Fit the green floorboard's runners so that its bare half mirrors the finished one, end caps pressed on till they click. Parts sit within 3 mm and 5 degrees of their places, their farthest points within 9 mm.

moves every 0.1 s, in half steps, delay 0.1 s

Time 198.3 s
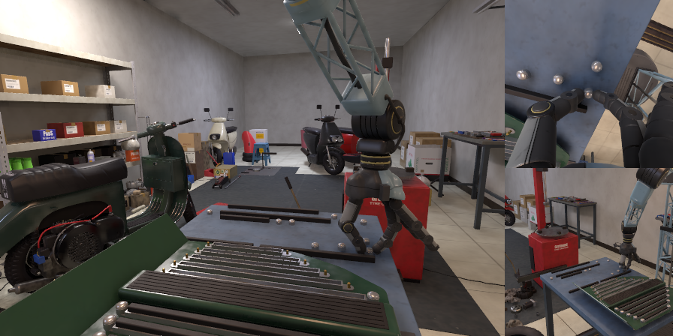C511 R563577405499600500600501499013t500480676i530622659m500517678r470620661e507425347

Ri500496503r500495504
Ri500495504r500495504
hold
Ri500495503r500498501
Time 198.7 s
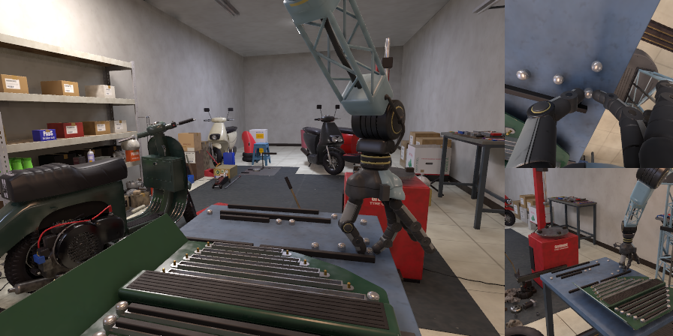C511 R563577405499600500600501499013t500480676i530616664m500516678r470615665e507425347

Ri500498501
hold
Ri500498501r500498501
R500494500
R500482500500500500500
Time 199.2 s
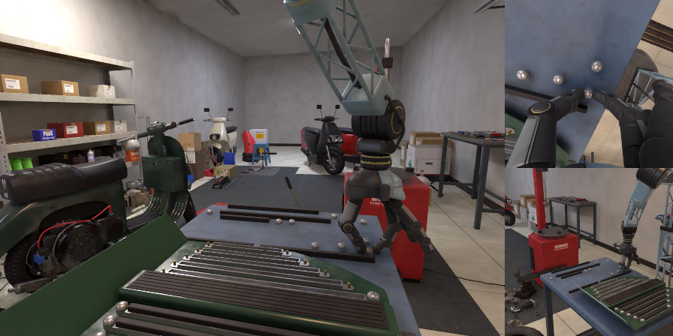C511 R563577405499600500600501499013t500480676i530613666m500516678r470613666e507425347

R498462499
R496446495
R489438483e493440476
R479442466
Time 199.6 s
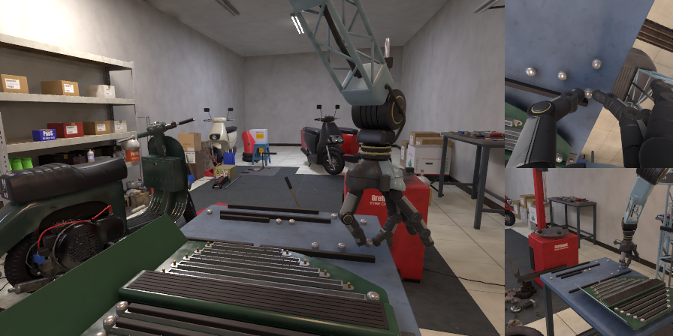C511 R563571405499600500600501499013t500480676i530611667m500516678r470611667e506420347

R467458442
R455476422
R445492407e507442422
R440498400e511444420
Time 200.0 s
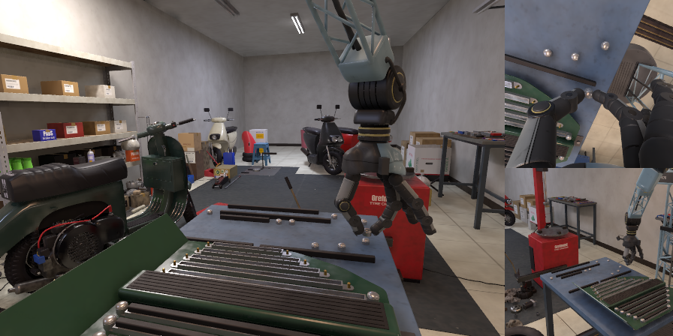C511 R557562394499600500600501499013t500480676i530611667m500516678r470611667e506407337

R439500397e515450424
R443500402498500499500e515450438
R449498416
R460502431
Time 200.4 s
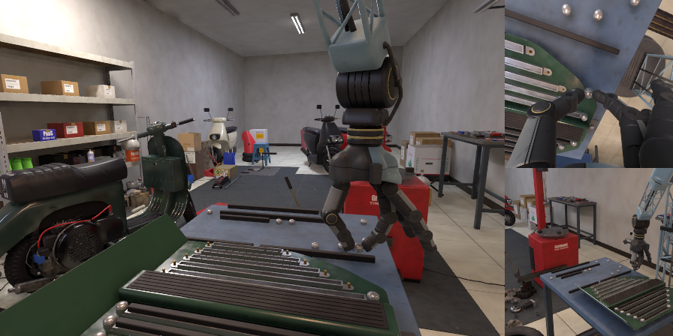C511 R545561374499600500600501499013t500480676i530611667m500516678r470611667e509396322

R470498450
R479498466
R492500485
hold
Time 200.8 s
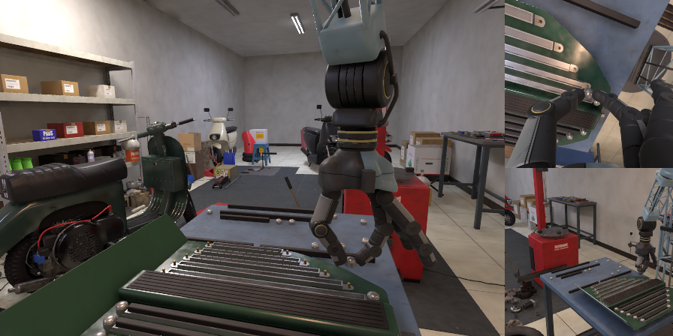C511 R538562363500600500600500499013t500480676i530611667m500516678r470611667e511391316

R500500500
hold
hold
R500514500
R499528502
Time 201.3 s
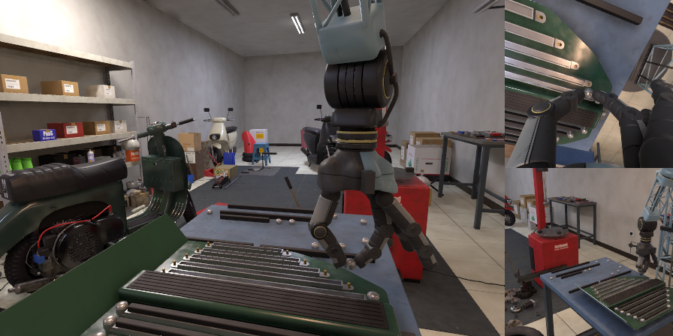C511 R538562363500600500600500499013t500480676i530611667m500516678r470611667e511390316

R499534502501500498500
R499530502
R500524500
R503516499
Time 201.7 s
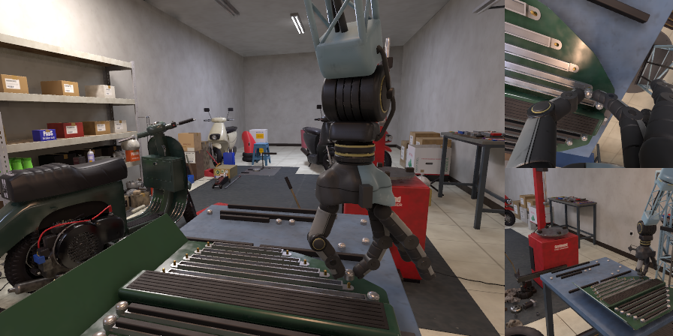C511 R538567363500600500600500499013t500480676i530611667m500516678r470611667e510396317

hold
R500502500
hold
hold
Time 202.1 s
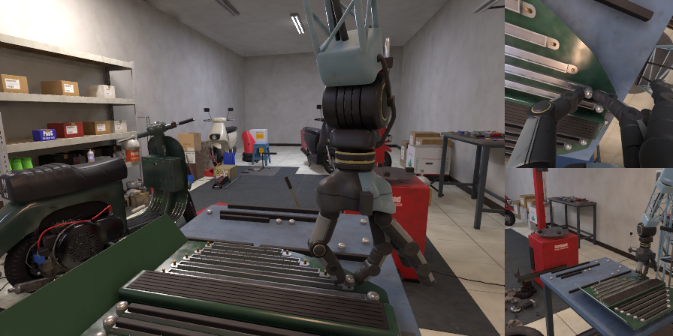C511 R538569363500600500600500499013t500480676i530611667m500516678r470611667e510398316

Rt500503499m500496499
Rt500501500m500499500
Rt500499500m500501500
hold
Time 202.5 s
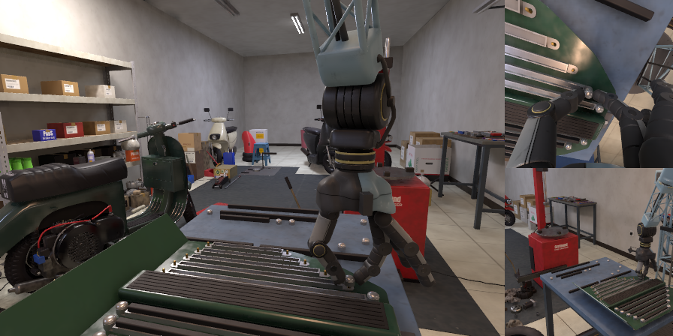C511 R538569363500600500600500499013t500481676i530611667m500517678r470611667e510398316

Rt500498500
Rt500498500m500500499
Rt500495500m500503499
hold
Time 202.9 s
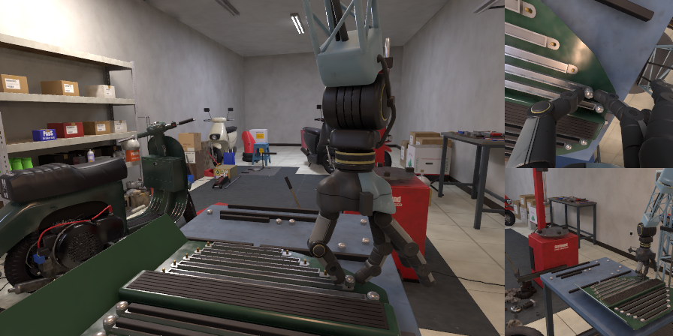C511 R538569363500600500600500499015t500480676i530611667m500518678r470611667e510398316

Rt500495500
Rt500496501
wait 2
R500498500
R500490500
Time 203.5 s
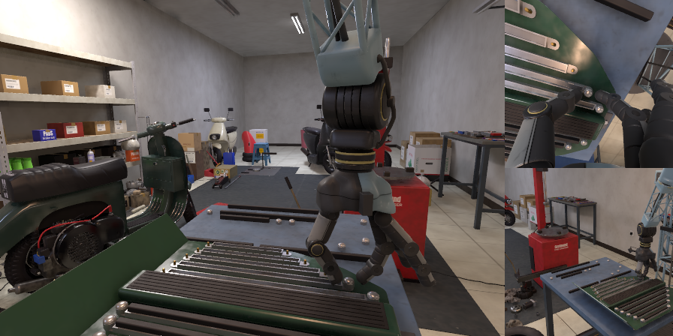C511 R538569363500600500600500499022t500476676i530611667m500521678r470611667e510398316

R503480499t500499500i500503498r500502498
R511478501t500501500i500508494r500508495
R521484500t500502500i500510493r500510492
R527496501i500510493r500510493
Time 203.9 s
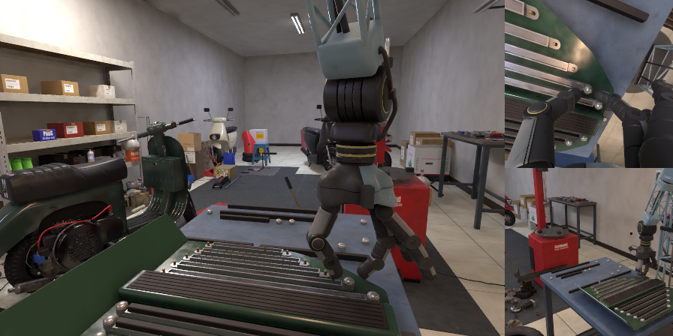C511 R539566363500600500600500499024t500474676i530613666m500521678r470613666e510395316

R527504501i500507495r500505495
R518518500i500504497r500505496
R509526500r500505496
R500528500i500501499r500503497
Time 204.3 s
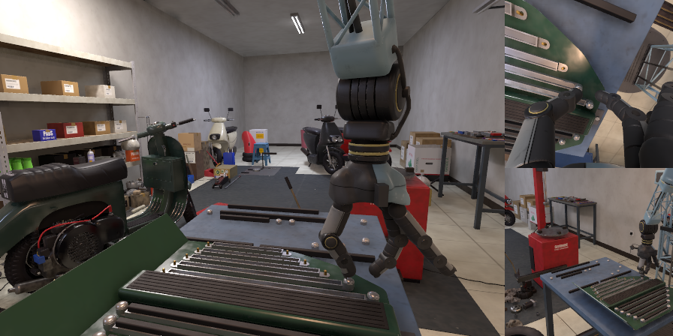C511 R543567363500600500600500499022t500476676i530624658m500521678r470620661e511398314

R503530499r500504497
R504530500
hold
Rt500497503i500502498
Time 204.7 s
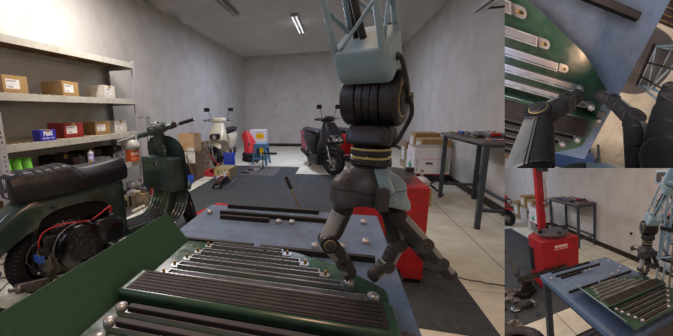C511 R543568363497600500600503499019t500479674i530623658m500521678r470625657e512401312

Rt500496503
Rt500496504
R504522500499500493500t500495504
R504510500500500496500
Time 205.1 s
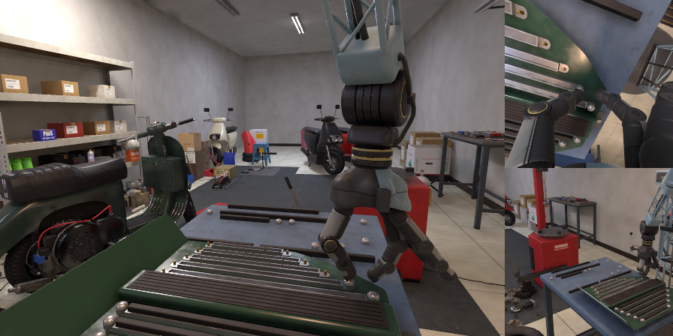C511 R543568363496600500600504499019t500479674i530623659m500521678r470624658e512401311

R502498501499500497500t500494505
R499488502501500498500
R502482513t500495503
R515478531t500501499
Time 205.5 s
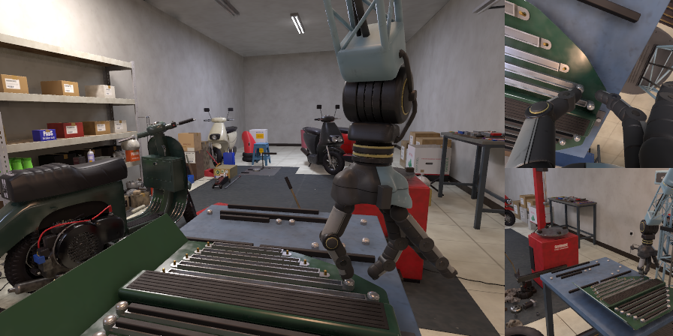C511 R543567363496600500600504499024t500474678i530623659m500521678r470624658e512400311

R532482555t500503498
R545490578499500497500t500503497e483526554
R553498592499500497500e482544563
R554500599499500497500t500501499e482548572
